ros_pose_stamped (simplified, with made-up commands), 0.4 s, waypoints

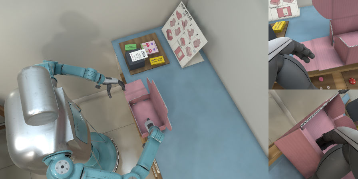R 506 -112 23, 22 -8 -97, -9 99 -10, 81, tips 15 -1 124, 21 95 125, 4 95 125. L 375 189 68, 8 -52 -85, -97 -23 5, 86, tips 15 4 124, 21 -98 125, 4 -97 125. Base. Camera 329 -442 1354, 11 43 -90, 94 -33 -4
right_pose: {position: {x: 0.5065, y: -0.1118, z: 0.0233}, orientation: {x: -0.049, y: 0.992, z: -0.047, w: 0.108}}
right_gripper: {position: 0.0814}
right_thumb: {thumb_x: 0.0147, thumb_y: -0.0015, thumb_z: 0.1244}
right_index: {index_x: 0.0213, index_y: 0.0952, index_z: 0.1254}
right_middle: {middle_x: 0.0044, middle_y: 0.0947, middle_z: 0.1252}
left_pose: {position: {x: 0.3752, y: 0.1888, z: 0.0677}, orientation: {x: 0.757, y: -0.593, z: 0.200, w: 0.187}}
left_gripper: {position: 0.0863}
left_thumb: {thumb_x: 0.0153, thumb_y: 0.0038, thumb_z: 0.1241}
left_index: {index_x: 0.0214, index_y: -0.0975, index_z: 0.1252}
left_middle: {middle_x: 0.0043, middle_y: -0.0975, middle_z: 0.1252}
base: {forward: 0.0000, left: 0.0000, turn_left: 0.000}

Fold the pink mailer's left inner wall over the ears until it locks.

right_pose: {position: {x: 0.5051, y: -0.1140, z: 0.0119}, orientation: {x: -0.051, y: 0.991, z: -0.065, w: 0.106}}
right_gripper: {position: 0.0833}
right_thumb: {thumb_x: 0.0148, thumb_y: -0.0014, thumb_z: 0.1244}
right_index: {index_x: 0.0233, index_y: 0.0985, index_z: 0.1251}
right_middle: {middle_x: 0.0044, middle_y: 0.0944, middle_z: 0.1252}
left_pose: {position: {x: 0.3638, y: 0.2067, z: 0.0593}, orientation: {x: 0.687, y: -0.711, z: 0.146, w: 0.020}}
left_gripper: {position: 0.0874}
left_thumb: {thumb_x: 0.0153, thumb_y: 0.0048, thumb_z: 0.1241}
left_middle: {middle_x: 0.0044, middle_y: -0.0970, middle_z: 0.1252}
base: {forward: 0.0000, left: -0.0001, turn_left: 0.000}
